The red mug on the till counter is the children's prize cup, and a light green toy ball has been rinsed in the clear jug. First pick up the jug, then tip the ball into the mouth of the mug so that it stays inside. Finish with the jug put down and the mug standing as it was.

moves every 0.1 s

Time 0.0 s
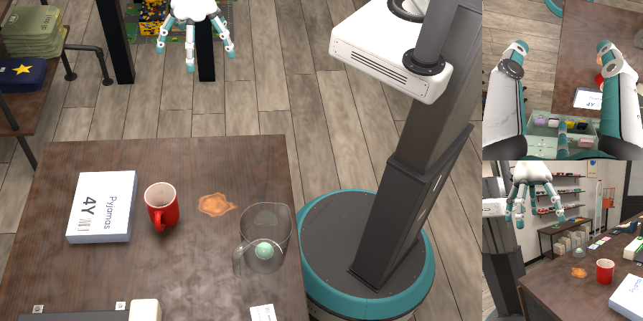C549 R470675492500600500432500427158t500410647i585472647m553573647r447573647l415472647e558563507

R502499500
R505502493499505501500
R511507481498512503500
R517511471497519506500
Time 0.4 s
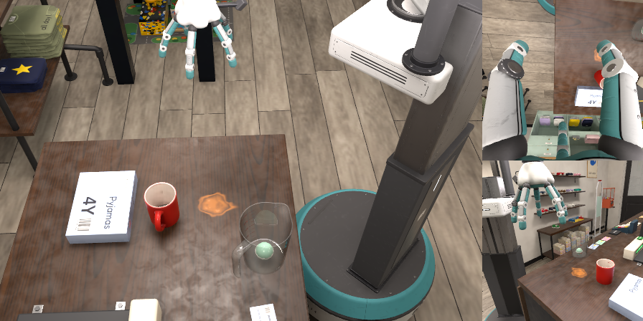C549 R472678487497600498423496436158t500410647i585472647m553573647r447573647l415472647e559563506

R521513464496524507500
R524515460494526507500
R525516458492528507500
R526516457489528507500
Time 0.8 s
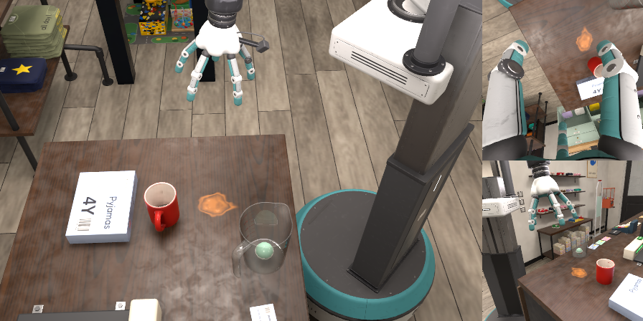C549 R482685468484598492405483473158t500410647i585472647m553573647r447573647l414472647e566560501

R526516456487528507500
R527517457486528506500
R527517457484527505500
R527517458482526504500
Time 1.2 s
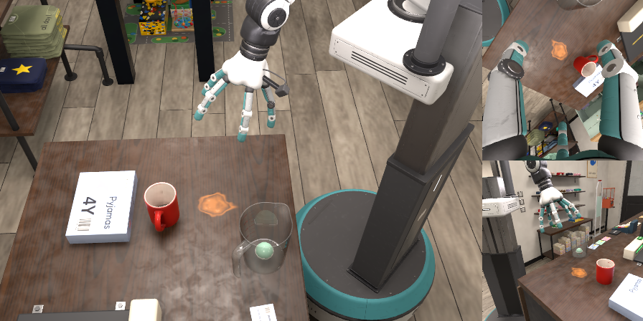C549 R493693448470593481406474520158t500410647i586472647m553573647r447573647l414472647e571559496

R528517459481525502500
R523513466483520501500
R515508479489512501500
R509505488494507501500
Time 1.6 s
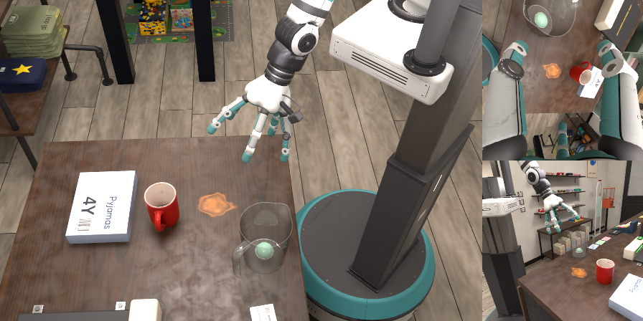C549 R501698436462588471415479548158t500410647i586472647m553573647r447573647l414472647e572560490

R508503489494505500500
R509503489494505499500
R509503489493505499500
R508503489493505500500
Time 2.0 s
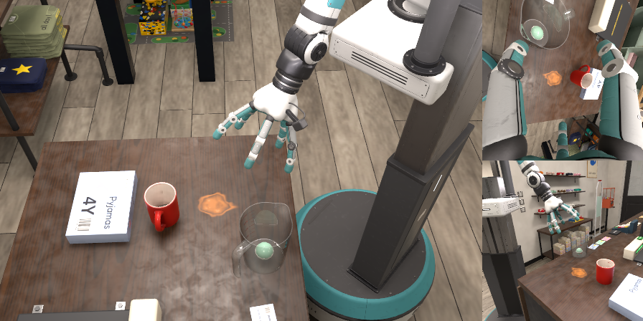C549 R504700431460585467419484557158t500410647i586472647m553573647r447573647l414472647e572561487

R509504489493506500500
R515510480488510499500
R523516468481515498500
R525518465479516496500
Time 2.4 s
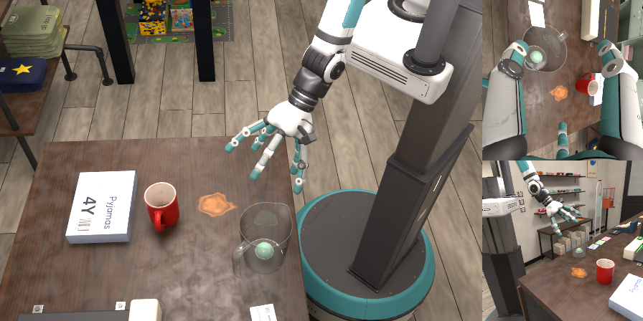C549 R511706419455578457431500573158t500410647i586472647m553573647r447573647l414472647e571564480

R523517469481514496500
R520514475484510496500
R516510482487507497500
R510506490492504498500
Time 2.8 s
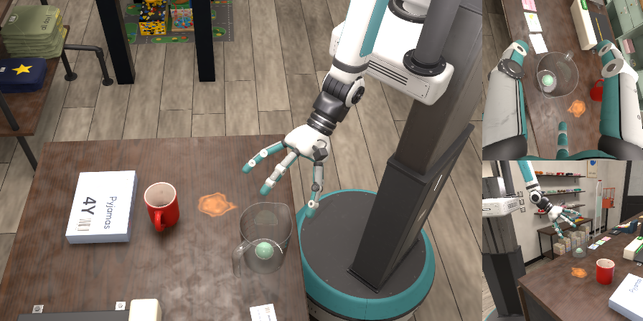C549 R519711409452570448443520580158t500410647i586472647m553573647r447573647l414472647e570570469

hold
R500499501499500500500
hold
hold
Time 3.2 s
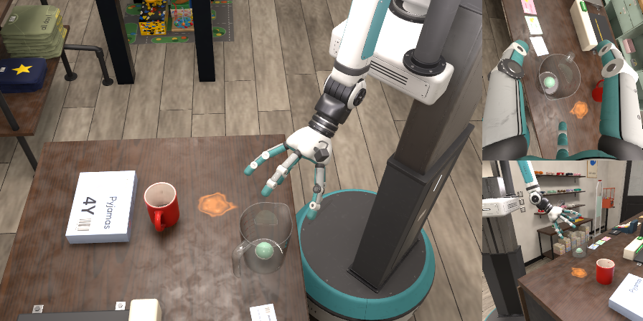C549 R519711408452570447444522580158t500410647i586472647m553573647r447573647l414472647e570571468

R497506498
R494515494
R492523492
R491526491499500500500
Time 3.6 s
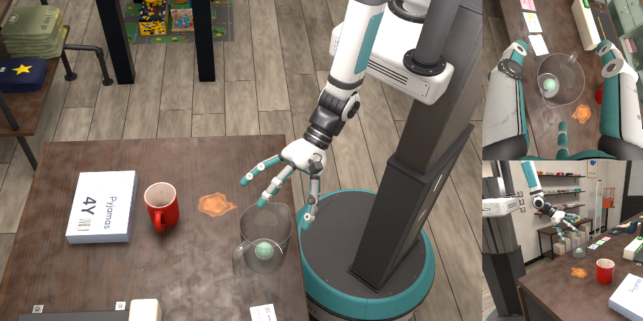C549 R516719405452570447444522580158t500410647i586472647m553573647r447573647l414472647e566577464

R492526491
R492524492
R493521493
R494518495
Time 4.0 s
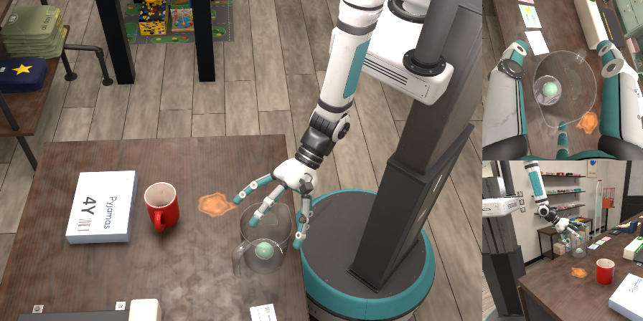C549 R513730401452569447444522580158t500410647i586472647m553573647r447573647l414472647e560587457

R496514496
R498510497
R499504499
R500501501
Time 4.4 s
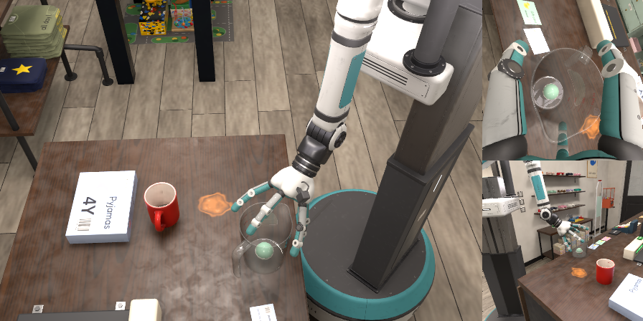C549 R512734399452569447444522580158t500410647i586472647m553573647r447573647l414472647e558592455

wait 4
R500498501
R500498502
hold
hold
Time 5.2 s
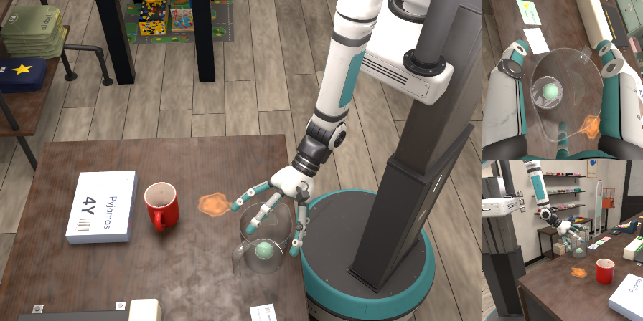C549 R512734400452569446444523580158t500410647i585472647m553573647r447573647l415472647e558592455

Rt500503500i499500499m500499499r500499499l501500499
Rt500505501i492502502m495494502r505494502l508502502
Rt500525507i485505505m491487505r509487505l515505505
Rt500525506i485505504m490487504r510487504l515505504
Rt500525505i485505504m491487504r509487504l515505504
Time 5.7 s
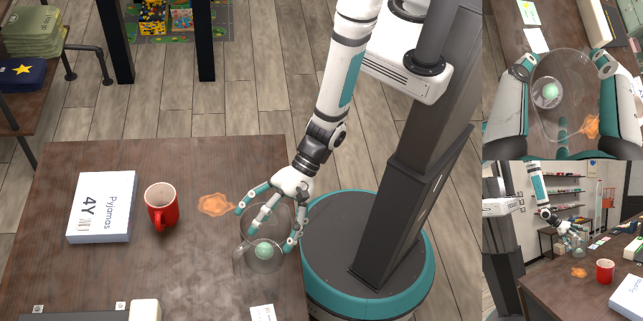C549 R512734400452569446444522580129t500433653i571477651m544561651r456561651l429477651e558592455

Rt500526502i485505503m491487503r509487503l515505503
Rt500526500i485505502m492489502r508489502l513504502
Rt500526500i485505501m491487502r509487502l513504502
R500499501t500526499i485505500l514505501
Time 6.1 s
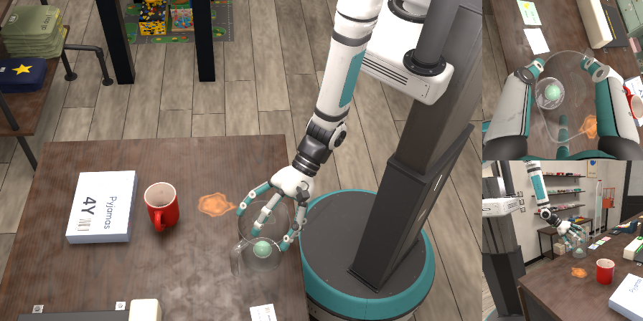C549 R512733400452569447444523580122t500440655i554482653m542561651r458560651l439480653e558592455

Rt500527498i485505500m491484502r507486502l515505501
Rt500528497i485505498m491482502
Rt500529497i485505498m491481502l512503500
R500498501i485505497m491479502r506484501l511503500
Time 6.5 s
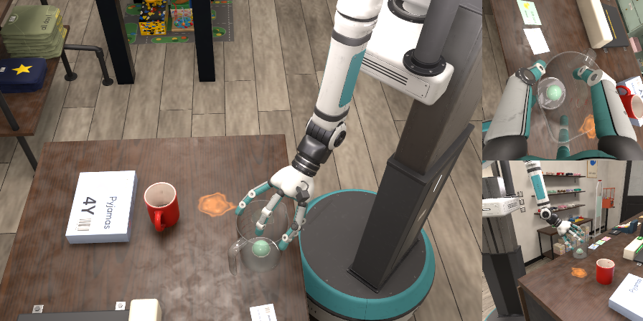C549 R512733400452570447444523580122t500443655i537488651m543563650r459562651l442482653e559591455

R500493501
R501487502
R501479502i486505495m489476503r505490501l506502500
R501472501i486505495r504492501l507502500
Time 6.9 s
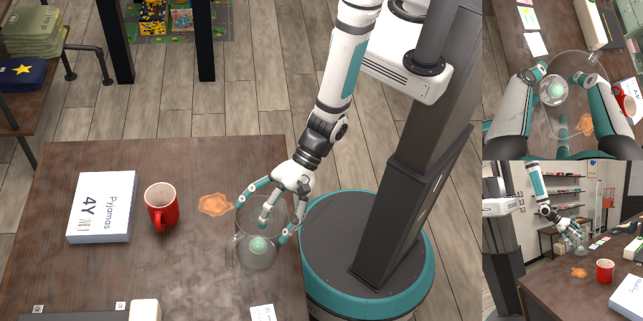C549 R512727400452569447444523580119t500446655i524492648m544564650r460557652l448483653e560587457

R500470501t500524497i486505494r505492501l509503500
R500473501i487504493r505493501l510503499
R500479501i487504493
R501485501i488504492l508503499
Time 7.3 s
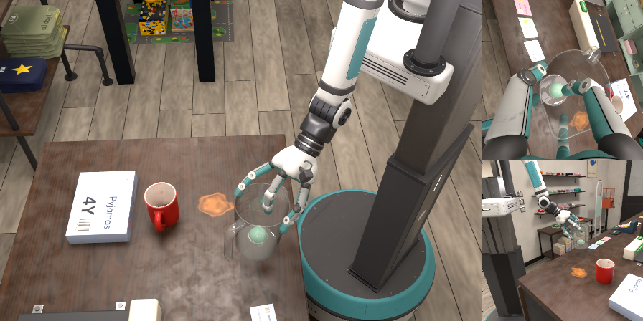C549 R512717400452569447444523580119t500446655i508497640m545564650r461558652l450483653e565578463

hold
R500497501
hold
hold
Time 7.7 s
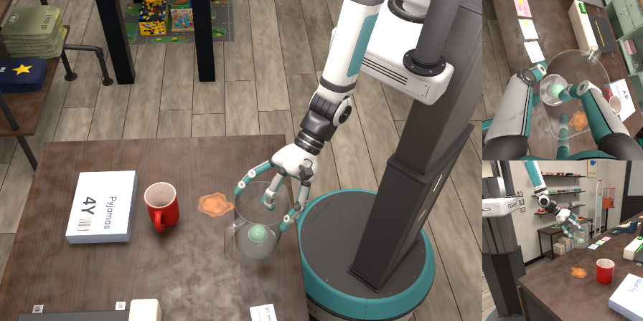C549 R512715400452569447444523580119t500446655i502499636m545564650r461558652l449483653e565577464

R492488502503501499500
R482477504507503497500
R477470506507506492500
R477470507505508488500
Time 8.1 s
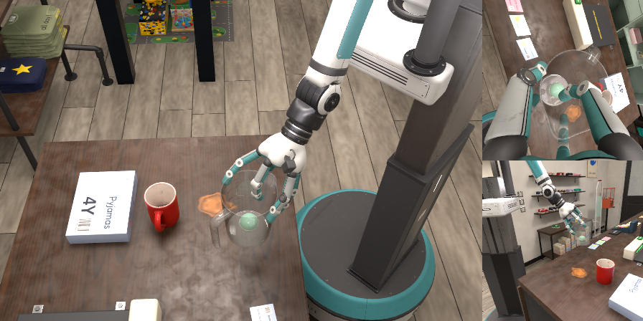C549 R504706401455578456451520585119t500446655i502499636m545564650r461558652l449483653e567572470

R479474506502509487500
R481481505499511486500
R483487505496512486500
R484490504495511487500
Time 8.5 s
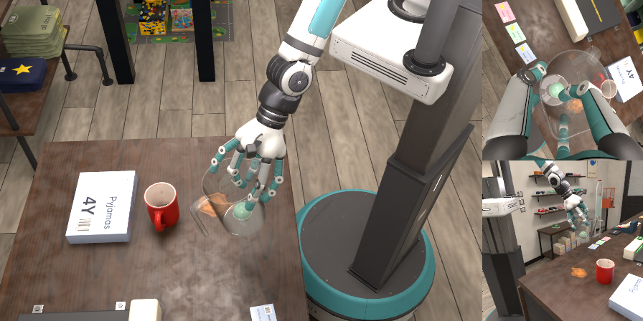C549 R496699403466585460472531591119t500446655i502499636m545564650r461558652l450484653e566569475

R485492504494511487500
R486494504493512487500
R486495503492511488500
R485495503492511488500
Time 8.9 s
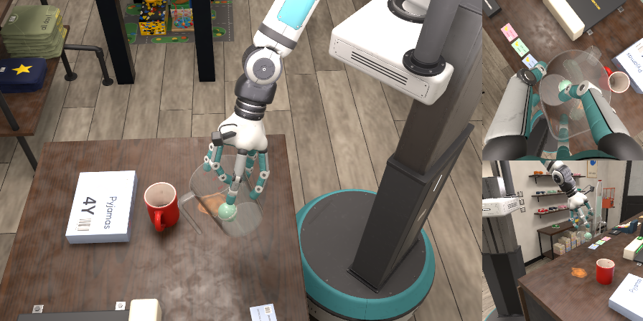C549 R489697404476587456495544590119t500446655i502499636m545564650r461558652l450484653e561570478

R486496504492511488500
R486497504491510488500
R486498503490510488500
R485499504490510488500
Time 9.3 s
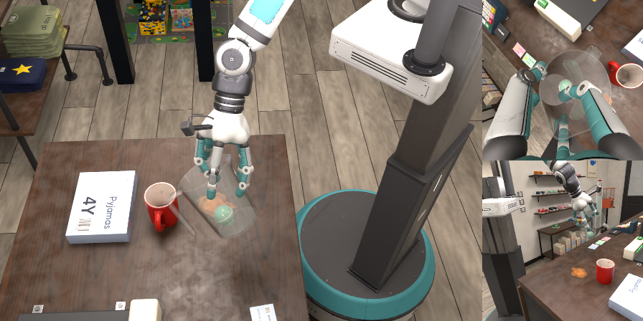C549 R483696404485584447518555582119t500446655i502499636m546564650r462558652l450484653e555573480

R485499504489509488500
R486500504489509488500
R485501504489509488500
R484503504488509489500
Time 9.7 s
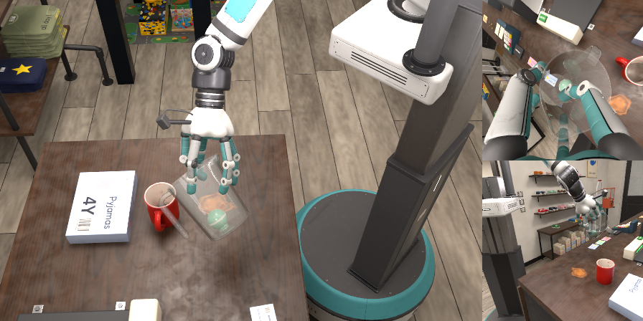C549 R476697405492576435540562567119t500446655i502499636m546564649r462557652l450484653e548578482

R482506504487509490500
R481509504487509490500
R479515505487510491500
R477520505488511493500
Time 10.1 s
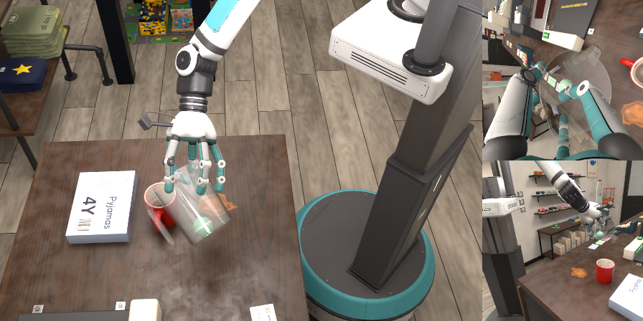C549 R466702406492563423558566548118t500446655i502499636m546564649r462557652l451484653e538588484

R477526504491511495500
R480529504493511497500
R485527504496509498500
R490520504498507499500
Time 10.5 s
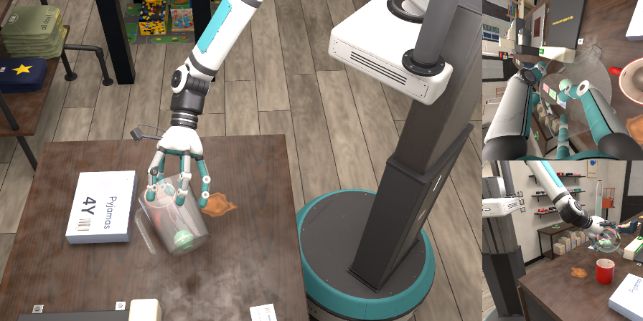C549 R457714408483557420568566533118t500446655i502499636m546564649r462557652l451484653e530600484

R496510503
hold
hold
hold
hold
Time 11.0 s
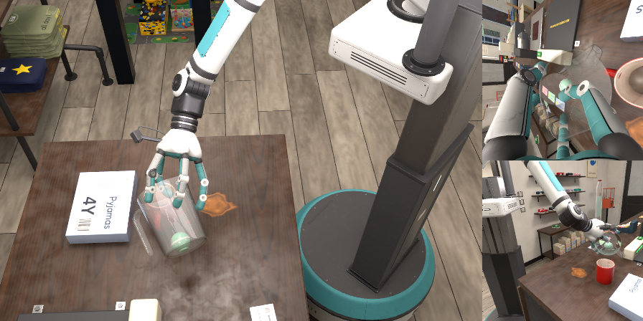C549 R456716408482557420568566531118t500446655i502499636m546564649r462557652l451484653e529602484

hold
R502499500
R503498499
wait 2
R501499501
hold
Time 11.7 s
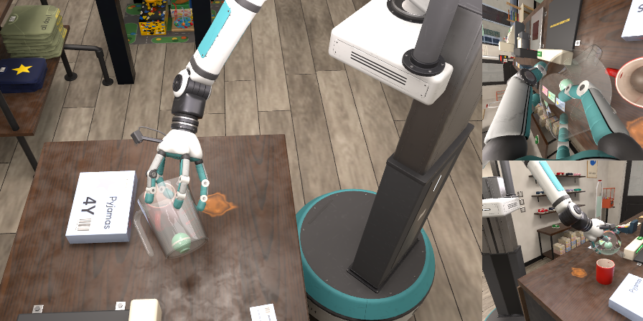C549 R457716408482557420568566531118t500446655i502499636m546564649r462557652l451484653e529602484

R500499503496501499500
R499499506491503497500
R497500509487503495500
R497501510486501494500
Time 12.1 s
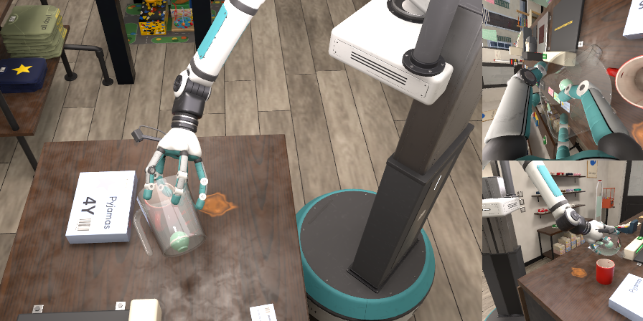C549 R456716410481548414572566521118t500446655i502499636m546564649r462557652l451484653e527606486

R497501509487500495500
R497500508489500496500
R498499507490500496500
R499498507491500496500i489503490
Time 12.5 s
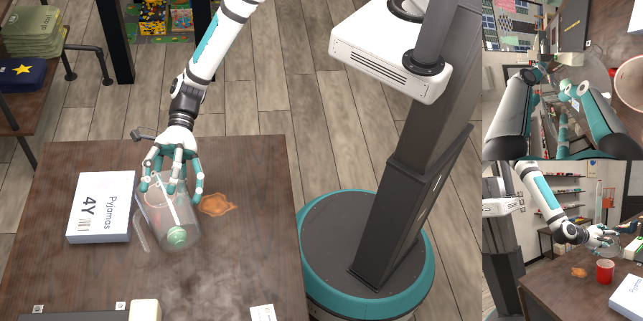C549 R454716413484534407577563510118t500446655i502499636m547564649r462557652l451484653e523614490

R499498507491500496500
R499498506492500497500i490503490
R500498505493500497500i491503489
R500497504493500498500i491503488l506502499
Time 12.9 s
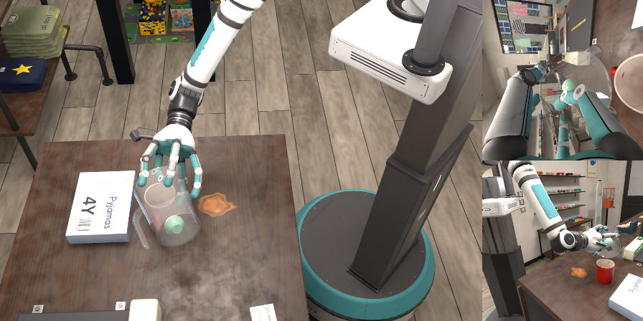C549 R453716416486524404580559503118t500446655i491503624m547564649r462557652l452484653e521619492

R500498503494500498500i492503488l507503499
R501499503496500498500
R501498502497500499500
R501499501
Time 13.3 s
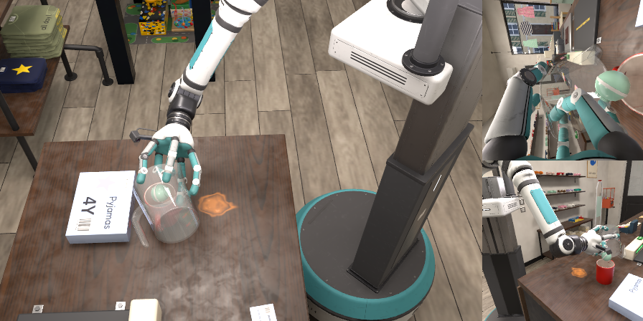C549 R452715417487518403582557499118t500446655i483506613m547564649r462557652l452484653e520622493

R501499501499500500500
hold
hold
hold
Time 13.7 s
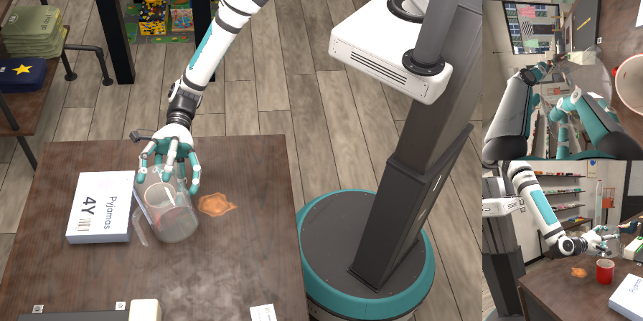C549 R452716417487517402582557499118t500446655i483506613m547564649r462557652l452484653e520623493

hold
hold
R505494498503498502500
R509489495508495504500
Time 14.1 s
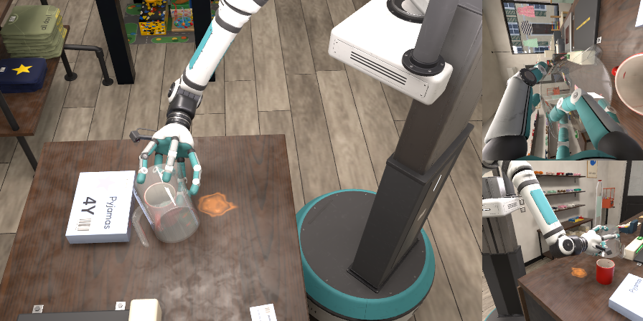C549 R452715417488519403581558501118t500447655i483506613m547564649r462557652l452484653e520621493

R512486493511493505500
R514484493512493506500
R514483493513493507500
R515483494514492508500
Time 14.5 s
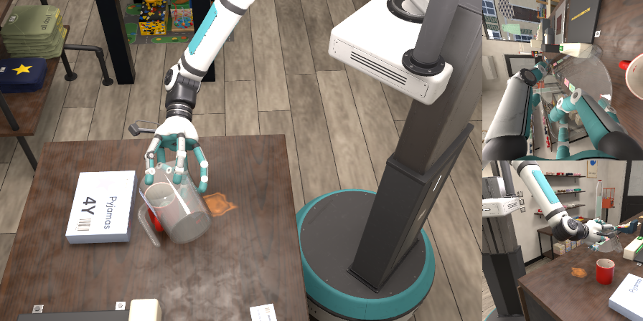C549 R458709414495536407574564520118t500447655i483506613m547564649r462557652l452484653e524608491

R515483494514492509500
R515484494514493509500
R515484494513493509500
R515484494513493510500
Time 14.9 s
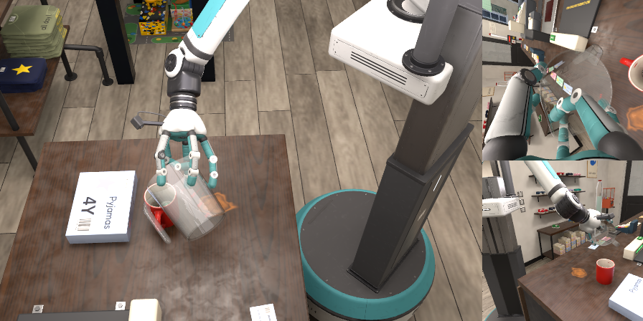C549 R464703411499555416562566542118t500447655i483506613m547564649r462557652l452484653e532595488

R515485494513493511500
R515486494513493511500
R515486494513493512500
R515486494512493512500
